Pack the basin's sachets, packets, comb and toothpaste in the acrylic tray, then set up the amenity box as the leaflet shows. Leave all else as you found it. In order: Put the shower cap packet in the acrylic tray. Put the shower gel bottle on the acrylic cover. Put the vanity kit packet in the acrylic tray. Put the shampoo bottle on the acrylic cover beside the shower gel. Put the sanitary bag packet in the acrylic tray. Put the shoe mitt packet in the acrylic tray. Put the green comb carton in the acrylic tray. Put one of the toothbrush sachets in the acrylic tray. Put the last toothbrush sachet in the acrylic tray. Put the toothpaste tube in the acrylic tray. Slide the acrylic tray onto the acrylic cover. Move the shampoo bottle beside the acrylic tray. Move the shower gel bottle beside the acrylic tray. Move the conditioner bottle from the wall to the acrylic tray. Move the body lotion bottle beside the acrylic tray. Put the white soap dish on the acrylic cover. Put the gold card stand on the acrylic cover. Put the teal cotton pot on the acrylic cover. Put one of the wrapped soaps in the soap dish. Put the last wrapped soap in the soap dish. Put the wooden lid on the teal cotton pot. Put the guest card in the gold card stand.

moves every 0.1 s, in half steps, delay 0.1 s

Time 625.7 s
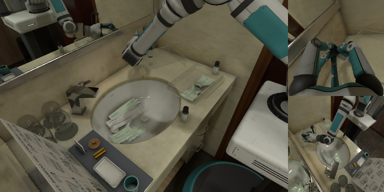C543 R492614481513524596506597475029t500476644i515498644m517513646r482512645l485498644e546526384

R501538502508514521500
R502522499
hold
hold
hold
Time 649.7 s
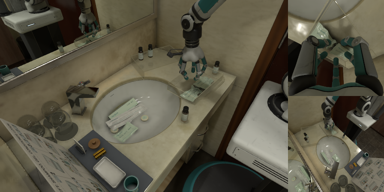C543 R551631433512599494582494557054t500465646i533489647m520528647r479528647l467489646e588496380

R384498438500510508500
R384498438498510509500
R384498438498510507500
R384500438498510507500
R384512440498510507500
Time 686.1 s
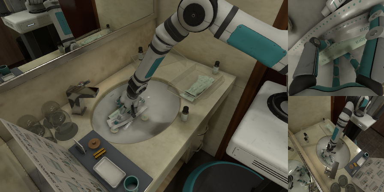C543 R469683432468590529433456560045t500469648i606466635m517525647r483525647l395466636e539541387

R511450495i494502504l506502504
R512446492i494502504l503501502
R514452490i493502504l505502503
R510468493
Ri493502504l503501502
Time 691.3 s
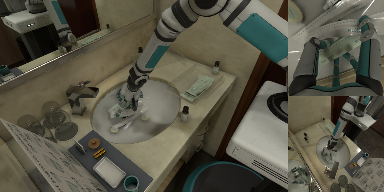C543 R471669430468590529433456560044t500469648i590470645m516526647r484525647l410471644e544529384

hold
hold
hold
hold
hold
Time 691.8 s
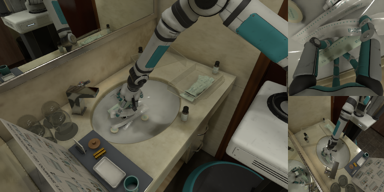C543 R471669430468590529433456560044t500469648i590470645m516526647r484525647l410471644e544529384

hold
hold
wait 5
R501514502
R497532505
R495538506t500511496m496491497r504491497l501500501
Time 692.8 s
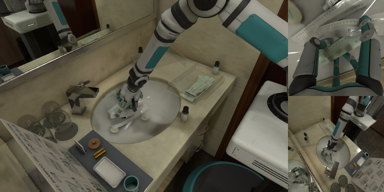C543 R471672430468590529433456560044t500469648i590470645m516526647r484525647l410471644e543530384

R495530506m497491497r504492497
R499516502
R501504502t500510496m497492497
Ri500501500
Rl499500499
Ri501501499
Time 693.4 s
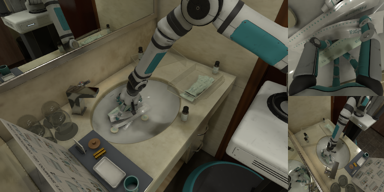C543 R470677431468590529433456560045t500469648i590470645m516526647r484525647l411471645e540536386

Rl498499499
hold
hold
hold
hold
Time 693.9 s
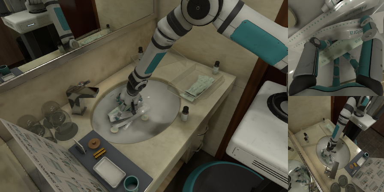C543 R470677431468590529433456560045t500469648i591470644m516526647r484525647l409470644e540536386

hold
hold
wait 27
R500510500501498502500
R499518502499498502500
R501516502499498502500
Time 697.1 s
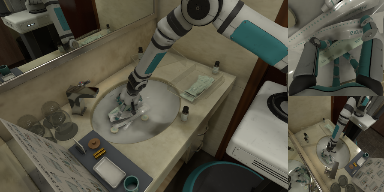C543 R469679431467590529433456559045t500469648i591470644m516526647r484525647l409470644e540538386

hold
R502498499
hold
Ri498501501l501501500
hold
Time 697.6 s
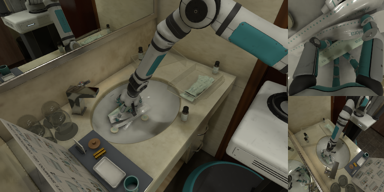C543 R469680431466590528433456559045t500468648i592470643m516526647r484525647l409470644e540539387

Rt500509496i500500501m498493497r503493497l499500500
Rt500503497i507498496m501497498r500498498l491497495
Rt500496499i514496491m505503499r495504499l487496492
Rt500494500i516495489m507506500r494506500l482494487
Rt500494500i515496489m507506500r493506500l485495489
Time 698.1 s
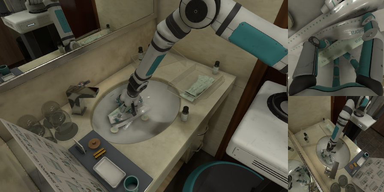C543 R469680432466590528433456559050t500466647i601467638m518527646r482527646l400468639e540539386

Rm504504500r496504500
Rt500499500i505499496m501501500r499502500l496498496
hold
hold
Rl496499497
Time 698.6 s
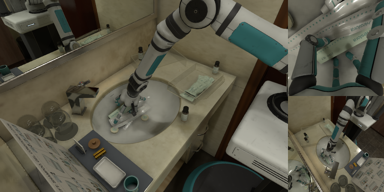C543 R469680431466590529433456559061t500461647i613463629m523531646r477532647l390464632e540539386

Rl496499496
hold
Rl499500499
hold
R505484496501502498500
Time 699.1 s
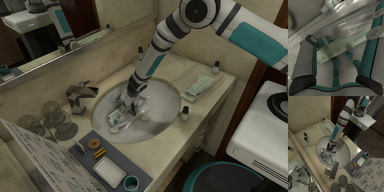C543 R469680432466590529433456559061t500462647i613463629m523531647r477532647l387463629e540539386

R506466492503502495500
R502466485503504491500
R497482476499504484500
R493492469496504480500
R492494467495504483500
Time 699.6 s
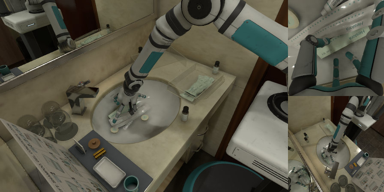C543 R469675427477593530430463561061t500462647i613464629m523531647r477532647l387463629e539535382

R492494467495504483500
R491492469490504482500
R488492466480504481500
R487492462470506482500
R489492464467504487500
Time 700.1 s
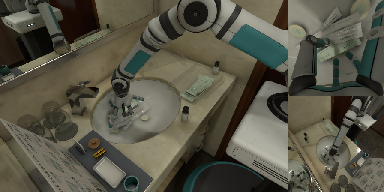C543 R466673418492598520428481567061t500462647i613464629m523531647r477532647l387463629e536537379

R491492471471500494500
R495494483480500497500
hold
hold
hold
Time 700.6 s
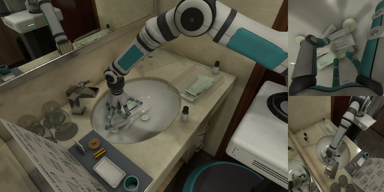C543 R464673412498600502428497569061t500462647i613464629m523531647r477532647l387463629e535541380

hold
R497512505494498495500
R492526509491496490500
R497532505493498492500
R504524499
R512516492
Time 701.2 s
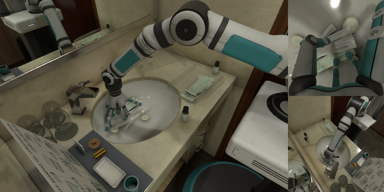C543 R463678413503600498427503568061t500462647i613464629m523531647r477532647l387463629e533549382

R516510489
R515508487
R515510487
R516508489
R517506489
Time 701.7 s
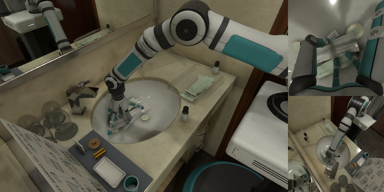C543 R467682410502600498427503568061t500462647i613464629m523531647r477532647l387463629e533549382

R516500489
R514496490
R509486495
R505478503
R504470522507498508500
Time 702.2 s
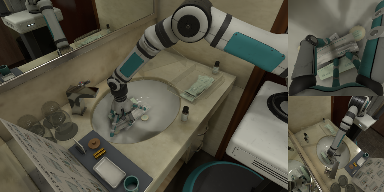C543 R469680408502600498427503568061t500462647i613464629m523531647r477532647l387463629e534545381

R507466546516498518500
R511464574527500529500
R513468588534500536500
R508478571529498533500
R501490546522498525500
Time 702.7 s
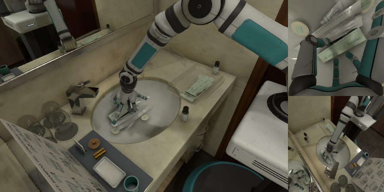C543 R471673425480596518429473565061t500462647i613464629m523531647r478532647l387463629e540535383

R498496530518500518500
R499498519514502513500
R499498511509500510500
R497500505507498508500
hold
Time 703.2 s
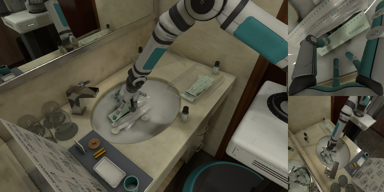C543 R469672431467589530434455560061t500462647i613464629m523531647r478532647l387463629e542533385

R502498499501500502500
hold
R502498501
hold
hold
hold
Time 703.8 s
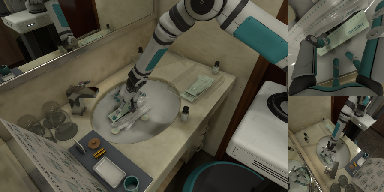C543 R469672431466589530434455560061t500462647i613464629m523531647r478532647l387463629e542533385

R501514502
R499528502502500501500
R501538502
R502536499
R504530499501500502500
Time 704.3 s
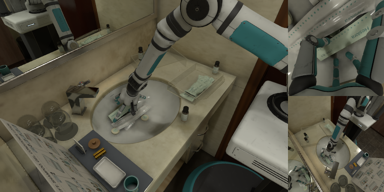C543 R469680432466589531434454559061t500462647i613464629m523531647r478532647l387463629e539538386

R502520499
R501508502
hold
R502498499
hold
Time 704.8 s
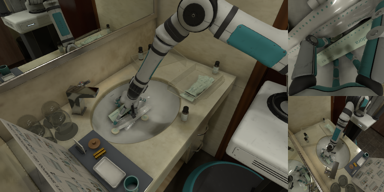C543 R469683432465588531434453559061t500462647i613464629m523531647r478532647l387463629e538541386

hold
hold
Rt500503500m499499500r501498500
Rt500506500m497496500r503496500
Rt500509500m495493500r505493500
Rt500510500m494491500r506491500
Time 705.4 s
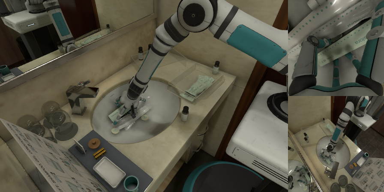C543 R469683432465588531434453559052t500467647i613464629m520528647r480528647l387463629e538541386

Rt500501500m495493500r507490500
Rt500505498i499500501m498497499r502497499l501500501
Rt500509496i496501503m497496497r503496497l504501504
Rt500516494i494502505m494491495r505492495l506502505
Ri494502505l506502505
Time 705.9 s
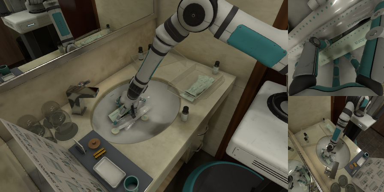C543 R469683432465588531434453559047t500469647i609465632m518526647r483526647l390464632e538541386

Rt500513495i494502505l506502505
Ri494502505l506502505
Ri494502505l506502505
Ri494502504l506502504
Ri494502504l505502503
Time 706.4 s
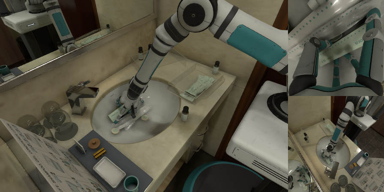C543 R469683432465588531434453559046t500469647i602467638m518526647r483526647l398467638e538541386

R502492501
R497480505i495502503l505502503
R497466505l505502503
R504454499
R512448492i497501502l504501502
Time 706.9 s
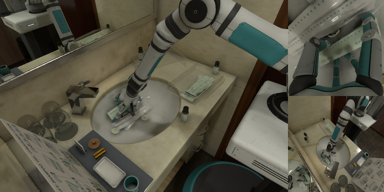C543 R468678433465588531434453559046t500470647i595469642m518527647r483526647l406470643e539539386

R517454489
R516468489
Ri499500500l502501501
hold
hold
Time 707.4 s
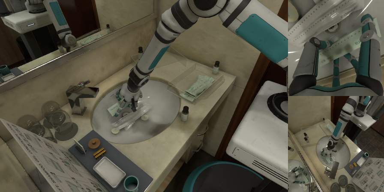C543 R470670431465588531434453559046t500470647i593469644m518527647r483526647l409471645e543530384

Ri498501501l502500500
Ri497502502
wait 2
R507476496
R512450492
R517422489506496498500
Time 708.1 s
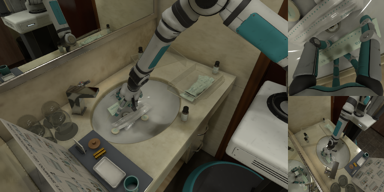C543 R471667430465588531434453559046t500470647i591470645m517527647r482526647l411471645e544529383

R527406486508492493500
R547396488511492488500
R569400494510494485500
R594420501507496481500
R612442506502500479500
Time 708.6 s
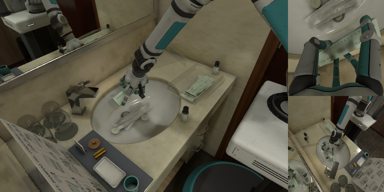C543 R483642428471588537427455551046t500470647i591470645m517527647r482526647l411471645e557510375

R622458510499502475500
R626466511495502475500
R628470510491504476500
R628470510489506478500
R628470510487506479500
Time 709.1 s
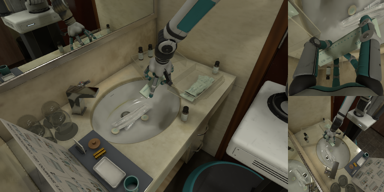C543 R515632430490594533420473554046t500470647i591470645m517527647r482526647l411471645e575498371

R628470510484508482500
R628470510481510487500
R629470512481514491500
R629472512479516494500
R624482511476516497500
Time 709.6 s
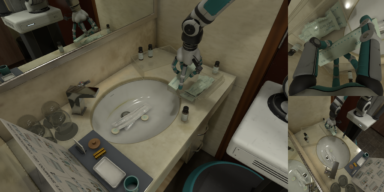C543 R549625432503598519423491563046t500470647i591470645m517527647r482526647l411471645e592491367

R597514509472514496500
R562546507469508495500
R531556505475502495500
R512544505487500498500
R502524501
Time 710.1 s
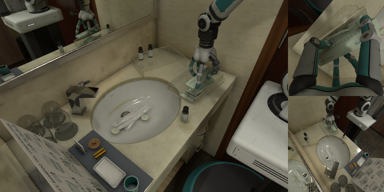C543 R567633433507600495428509569046t500470647i591470645m517527647r482526647l411471645e594493377

R502506499499500498500
Rm496489497r506492497
hold
hold
R500514500498500499500
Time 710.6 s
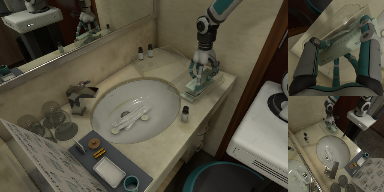C543 R567634433508600494428509569046t500470647i591470645m517527648r483526647l411471645e594494378

R500528500495498497500
R501532502494498495500
R501526502
R500522500
R502516499500500500500
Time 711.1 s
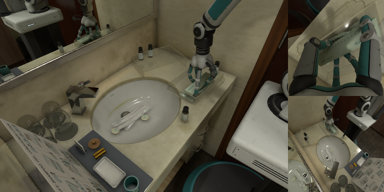C543 R566641433510599491428514568046t500470647i591470645m517527648r483526647l411471645e590498385

R502510499
R502502499m495490496
hold
hold
hold
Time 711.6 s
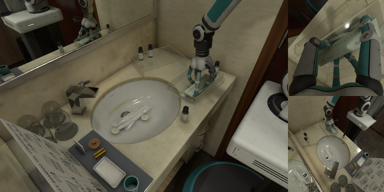C543 R567642433510599491428514568046t500470647i591470645m517527648r483526647l411471645e589498386

Rt500511496i502500499m496491496r504492497l497499499
Rt500505498i508498495m499495498r501496498l490497495
Rt500497499i516495489m502500499r497501499l483495490
Rt500495499i515495490m503502499r496503499l484495489
Ri514495490m503502500l488496491
Rt500497500i509497493m503502500r497502500l491497493
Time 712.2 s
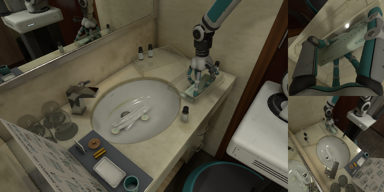C543 R566642433510599491428514568053t500465646i608465633m520528647r480528646l394465634e589498386

Rt500499500m501501500r499501500l495498496
Rl496499497
R502494499
R502484499l499500499
R502468499
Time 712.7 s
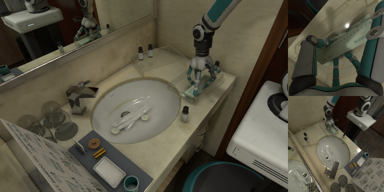C543 R566641433510599491427514568056t500464646i613463629m521529647r479529646l387463629e590498385

R501456498
R501452498
R502456499
R502468499
R502484499
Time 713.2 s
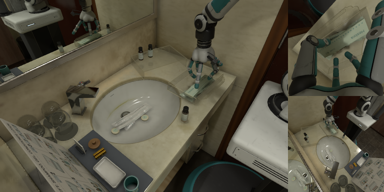C543 R567630433510599491427513568056t500464646i613463629m521529647r479529646l387463629e594494378

hold
hold
hold
hold
hold
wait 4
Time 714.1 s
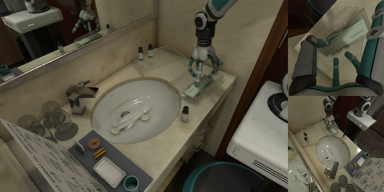C543 R567630433510599491428514568056t500464646i613463629m521529647r479529646l387463629e594494378

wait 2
Rt500499501i499500501m501501501r499501501l501500501
Rt500488504i494502505m507509503r493510504l506502505
Rt500472505i485505511m518525504r482525505l515505511
Rt500456501i478507515m527536501r474536501l522507515
Rt500461497i479507512m525534496r475534496l521507512
Rm516522495l514505508
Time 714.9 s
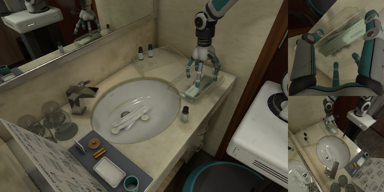C543 R567630433510599491428514568139t500422650i593470643m545562650r455563650l407470643e594494378

Rt500487496
Rt500493498
hold
R500498500t500502500i498501501m500499500r500499500l502500500
R487498498498500501500t500511500i495502500m498497500r503497500l505501500
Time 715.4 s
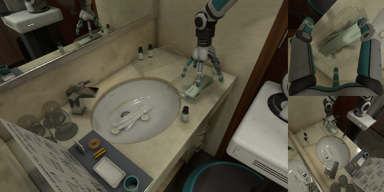C543 R567630433510599491428514568158t500408646i586472646m553572647r447572647l414472647e594494378

R464498492498500499500t500513500i492503500m496494500r505494500l507502500
R434500488t500511500i490503500m494492500r506492500l509503500
R409500483497498497500t500508500i490503500m494492500r506492500l509503500
R392498480497498497500t500506500i490503500m494492500r506492500l510503500
R381498479497498497500t500504500i490503500m494492500r506491500l510503500
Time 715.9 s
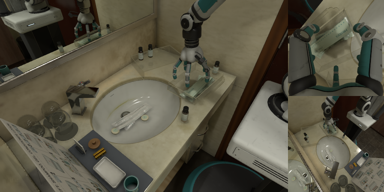C543 R551630430513599489427517567136t500425647i573476647m545562647r455562647l426476647e588496379

R375500479495498497500t500504500i490503500m494491500r506491500l510503500
R374500477494498495500t500505500i489504500m494491500r506491500l510503500
R374500477495498497500t500507500i490503500m493491500r506491500l510504500
R374500477495498497500t500508500i495502500m497497500r503497500l504501500
R377508478495500497500t500508500i496501500m497497500r503496500l504501500
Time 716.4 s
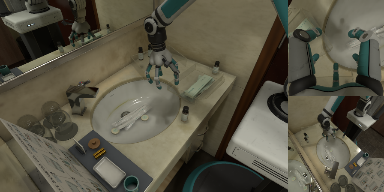C543 R513630424518597485427523564108t500435647i557481647m536549647r464549647l442481647e566507383

R381522479495500497500t500501500i499500500m499499500r501499500l501500500
R394550481495498497500t500499500i493502499m496494499r505494499l507503499
R408576485495498497500i499500500m499499500r501499500l501501500
R428598488495498497500t500503500m500499500l501501500
R445612491498498499500t500505500m501501500
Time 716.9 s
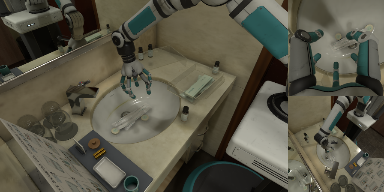C543 R486646419523595481428530562102t500437647i554482646m534546647r467546647l445482647e545530387

R458610494498498499500t500503500i496501500m498497500r502497500l505501500
R465598496498500499500i501500500m500501500r499500500l500499500
R474574497498500499500t500501500i501500500l499500500
R483552499
R492528500m501501500l499500500
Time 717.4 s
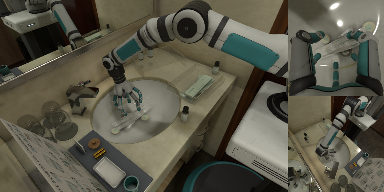C543 R477669418526594479428533561100t500441647i555482647m534547647r466546647l445482647e535553389

Rt500501500r500501500
hold
hold
hold
R502518499
